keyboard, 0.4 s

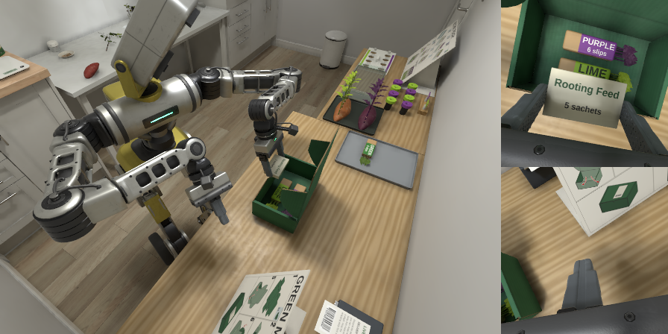R -68 618 355, 39 76 -52, -80 0 -60, 0. L 90 640 582, 27 95 -14, -48 1 -88, 88. Base. Camera 1552, 1 75 66, 100 -1 0

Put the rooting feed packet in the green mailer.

L> d42 f58 s34 x5
